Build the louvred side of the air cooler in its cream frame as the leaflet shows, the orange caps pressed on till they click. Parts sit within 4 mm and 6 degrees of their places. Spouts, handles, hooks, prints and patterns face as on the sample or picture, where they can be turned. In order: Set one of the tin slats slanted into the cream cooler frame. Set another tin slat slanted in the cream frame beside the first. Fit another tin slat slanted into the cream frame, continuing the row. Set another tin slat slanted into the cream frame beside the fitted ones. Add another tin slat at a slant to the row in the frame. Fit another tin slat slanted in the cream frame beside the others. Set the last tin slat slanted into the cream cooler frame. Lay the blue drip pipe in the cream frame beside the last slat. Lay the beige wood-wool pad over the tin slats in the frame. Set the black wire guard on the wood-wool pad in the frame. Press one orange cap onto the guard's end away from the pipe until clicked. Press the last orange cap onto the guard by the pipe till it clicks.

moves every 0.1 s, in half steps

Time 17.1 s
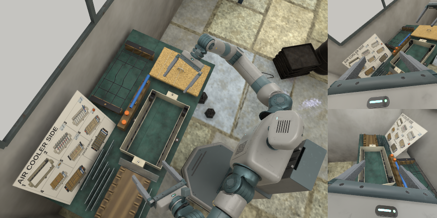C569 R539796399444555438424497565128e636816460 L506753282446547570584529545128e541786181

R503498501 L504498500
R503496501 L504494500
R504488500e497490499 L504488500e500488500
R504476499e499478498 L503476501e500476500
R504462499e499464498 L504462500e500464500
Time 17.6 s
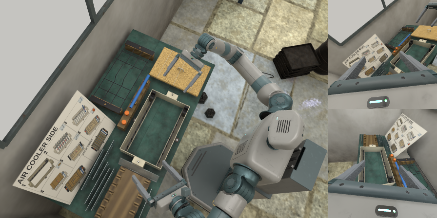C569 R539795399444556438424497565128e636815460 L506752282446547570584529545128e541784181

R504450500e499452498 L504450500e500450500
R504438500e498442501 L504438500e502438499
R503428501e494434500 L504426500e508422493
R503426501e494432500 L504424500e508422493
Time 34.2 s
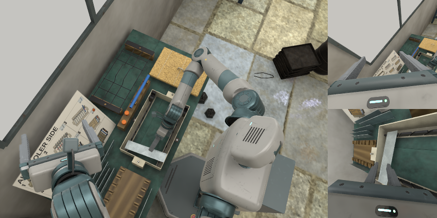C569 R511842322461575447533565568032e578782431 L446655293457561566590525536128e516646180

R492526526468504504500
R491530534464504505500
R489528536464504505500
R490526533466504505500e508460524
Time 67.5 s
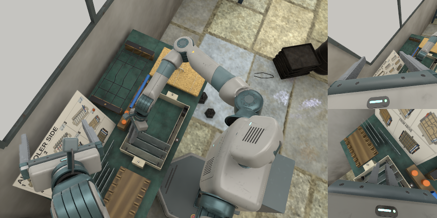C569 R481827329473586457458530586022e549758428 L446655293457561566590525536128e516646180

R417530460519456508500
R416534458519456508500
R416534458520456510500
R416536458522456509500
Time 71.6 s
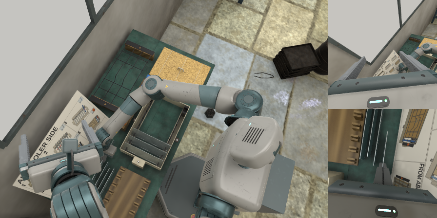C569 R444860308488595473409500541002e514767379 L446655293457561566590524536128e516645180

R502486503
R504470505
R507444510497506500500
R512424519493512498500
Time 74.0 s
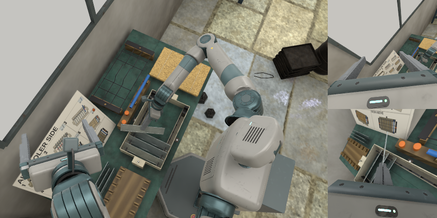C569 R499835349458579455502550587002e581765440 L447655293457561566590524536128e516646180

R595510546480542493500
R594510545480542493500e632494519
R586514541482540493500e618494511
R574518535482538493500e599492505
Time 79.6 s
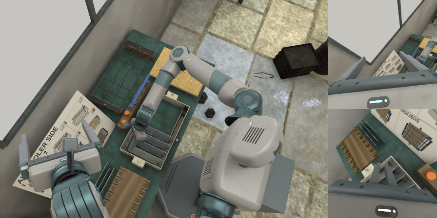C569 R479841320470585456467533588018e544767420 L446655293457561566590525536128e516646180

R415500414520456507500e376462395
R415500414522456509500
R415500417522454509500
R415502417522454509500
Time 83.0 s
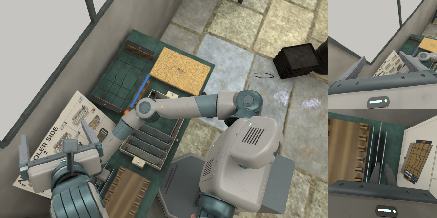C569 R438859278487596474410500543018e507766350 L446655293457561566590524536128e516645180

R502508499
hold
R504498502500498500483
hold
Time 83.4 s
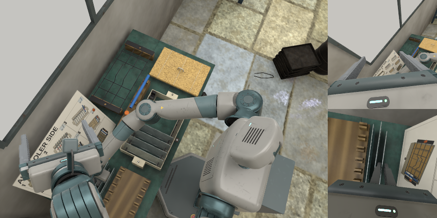C569 R438860278487596474410500543002e507767349 L446655293457561566590524536128e516645180

hold
hold
R503498500
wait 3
R504484502
R504468502
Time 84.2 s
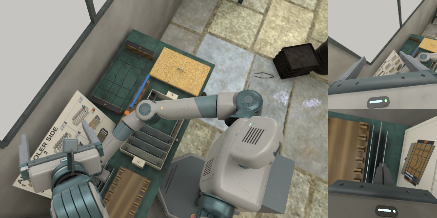C569 R438860278488596474409500542002e507767348 L446655293457561566590524536128e516645180

R504438502
R506416505497502500500
R522402516494510499500
R544404529490518497500
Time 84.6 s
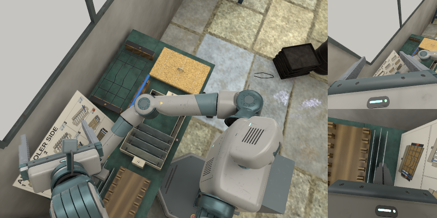C569 R438849278487595473410500544002e505760354 L446655293457561566590524536128e516645180

R573420550486528495500
R595436566482536493500
R609448578480542493500
R617454582478544491500
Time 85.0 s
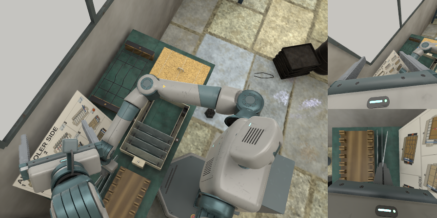C569 R450838287484593468419506559002e509754377 L446655293457561566590524536128e516645180

R618456584478546491500e567492650
R620458583477546490500e577498642
R617458582477546490500
R617458582477546490500
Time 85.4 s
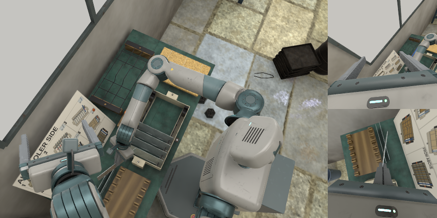C569 R469831300479590462437517576002e520753401 L446655293457561566590524536128e516646180

R615462586477546490500
R612468589478546491500
R607480595478546491500e631528611
R602488599478546491500e642524606
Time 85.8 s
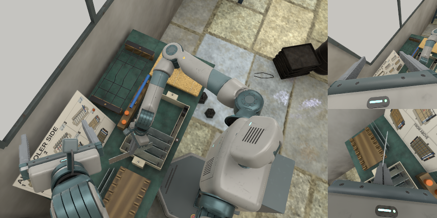C569 R486825314472586457459529586002e539757420 L446655293457561566590524536128e516646180

R594500605478546491500e655524599
R589510608478546491500e666522591
R583522613478546491500e676520581
R579528616478546494500e683510570
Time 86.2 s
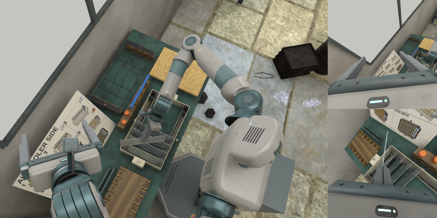C569 R500827332465582455484542589002e565761435 L447655293457561566590524536128e516646180

R577532620478546494500e686496561
R576532621480546493500
R577534622478546491500
R575534619478544491500
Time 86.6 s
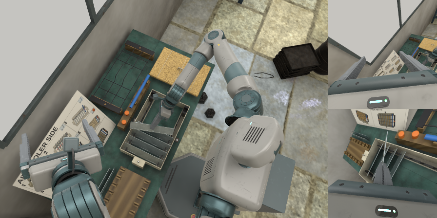C569 R512832351456578456508553585002e594760444 L447655293457561566590525536128e516646180

R570534613480542493500
R560536600482540493500
R543536570486532495500e578476501
R524534542492524496500
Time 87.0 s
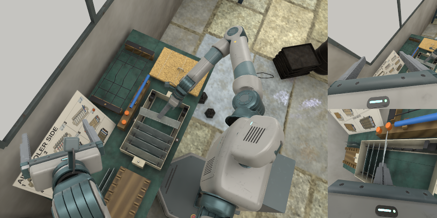C569 R522838368450576458529560574002e616755446 L447655293457561566590525536128e515646180

R510524517
hold
R502504499500502500500
hold
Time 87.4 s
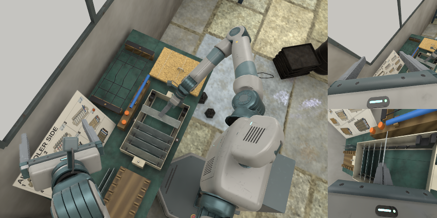C569 R523841370448575459533561571002e618755446 L446655293457561566590524536128e515645180

hold
hold
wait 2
R500498497
hold
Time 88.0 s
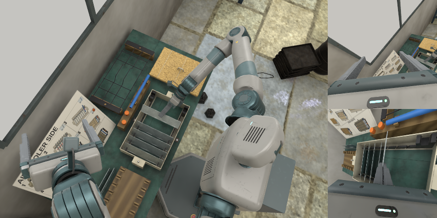C569 R523841370448575460533562571002e618755446 L447655293457561566590525536128e515645180

hold
R502498496
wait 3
R503504498
R502512496497500500500
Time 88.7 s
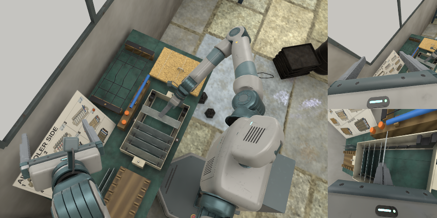C569 R523841370448575460533562571002e618756446 L447655293457561566590525536128e515645180

R504528495
R501542492
R500552490
R496554488
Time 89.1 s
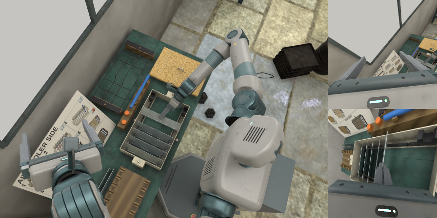C569 R523848369448575458533562571002e617759445 L447655293457561566590525536128e515645180

R494550485
R492544479
R491540474e475542486
R491538472e475540486
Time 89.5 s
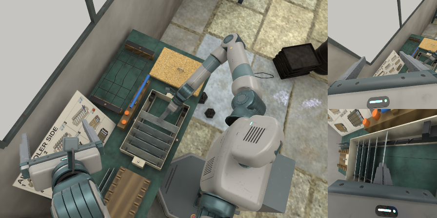C569 R521856366448575458533562571002e614766443 L447655293457561566590525536128e515646180

R491532474e475536486
R493526478
R496516485
R498508491
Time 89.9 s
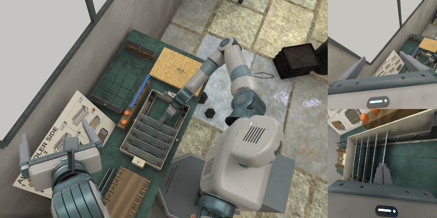C569 R520860362448575459534562571002e611771441 L447655293457561566590525536128e515646180

hold
hold
hold
R502498499500500500512
hold
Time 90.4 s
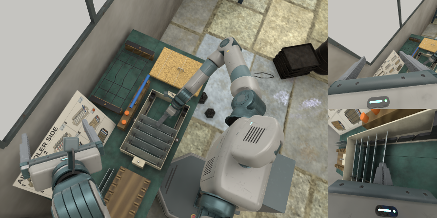C569 R520860362448575459534562571012e611771441 L447655293457561566590525536128e516646180

R502498499
hold
R502492503
R506484508
R511466522
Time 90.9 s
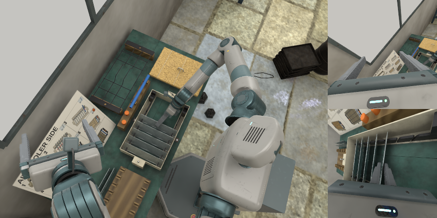C569 R520860363448575459534562571014e612771441 L447655293457561566590525536128e516646180

R519446536
R510436527504494502500
R490438497508484504500
R462450459512472506504e435488506
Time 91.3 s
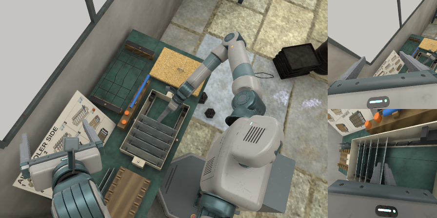C569 R521851367449575459531561573014e614763444 L447655293457561566590525536128e516646180

R438464427518464507500e389512496
R422474406519458508500e362524486
R416480395522456509500e346528475
R418482394522456509500e340522467
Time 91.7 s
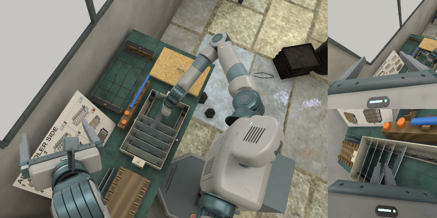C569 R510846354454577456512555583018e596766443 L446655293457561566590525536128e515646180

R418482394522456509500e336514458
R418482394522456509500e334506449
R418482394520456510500e336496441
R416484395520456510500e337486433
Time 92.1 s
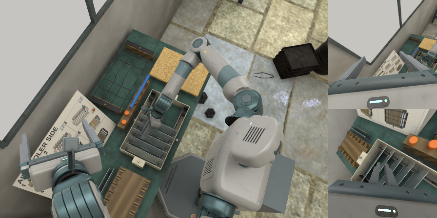C569 R497844337462580455488545589018e569768435 L447655293457561566590525536128e516646180

R416486395520456510500e340478423
R417492397522456509500e345472414
R417494397522456509500e351468405
R419500398522456509500e359466396
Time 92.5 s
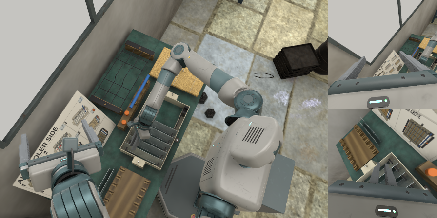C569 R483843321469584455464533587018e544764422 L446655293457561566590525536128e516645180

R417504397520456510500
R417508397520456510500
R416510398520456510500
R417510400520456510500e397470367
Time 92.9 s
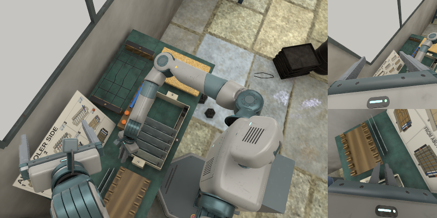C569 R469844304476587458442522579018e524759404 L446655293457561566590525536128e516646180

R415512401520456510500
R415512401520456510500
R417512400520456510500
R419510403520456510500
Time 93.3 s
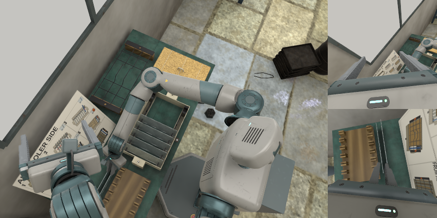C569 R455847288481591463424510564018e511756381 L446655293457561566590524536128e516646180

R423510408520460510500
R434508422516466508500
R451506442512474506500
R471502464506484505500
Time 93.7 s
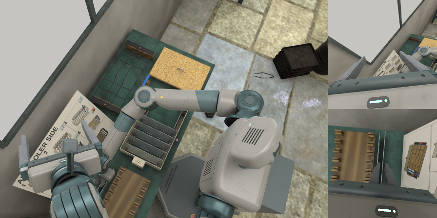C569 R443848275485594468412502547018e505757359 L446655292457561566590524536128e516646180

R488500484504492505500
hold
hold
hold
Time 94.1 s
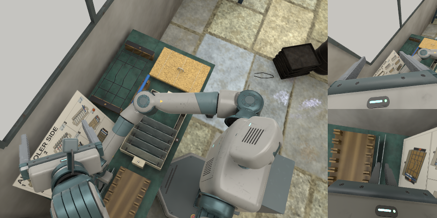C569 R442849273485594469410500544018e504757355 L446655293457561566590524536128e516645181

hold
hold
hold
hold
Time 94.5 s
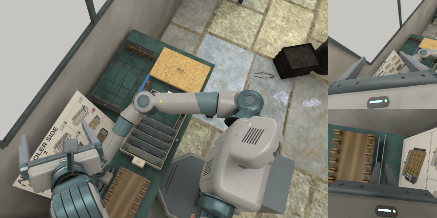C569 R441849272484594469410500544018e504757355 L446655293457561566590524536128e516646180

R504496505
hold
hold
R504498502
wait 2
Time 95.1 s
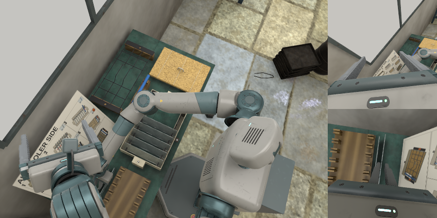C569 R441849273484594469410500544018e504757356 L446655293457561566590524536128e516646180

R503506498
R501514494
R499526488500498500500
R496534485
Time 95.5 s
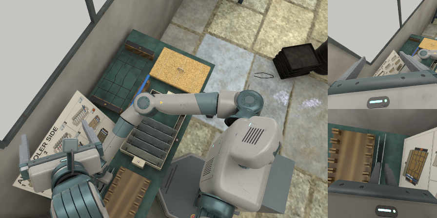C569 R441851272485594469410500544018e504759354 L446655293457561566590524536128e516646180

R496540485
R496542485498500501500
R498536487
R498530491
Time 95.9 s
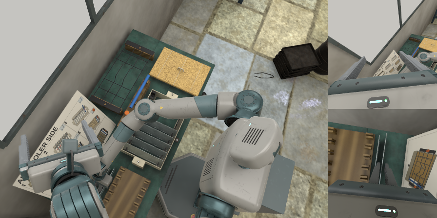C569 R440858269485594468410500544018e506764349 L446655293457561566590524536128e516646180

hold
hold
R503500500
R503498500500500500483
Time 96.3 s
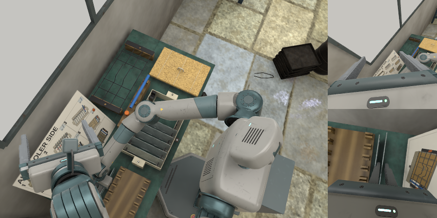C569 R440860269485594468410500544018e506765347 L446655293457561566590524536128e516645180

hold
hold
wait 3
R504486502
R504470502
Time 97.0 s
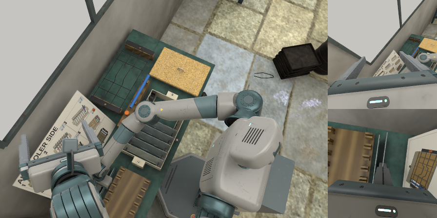C569 R440860269485594468410500543002e506765347 L446655293457561566590524536128e516646180

R502444503
R504422505
R512408516497506500500
R524406535493512498500
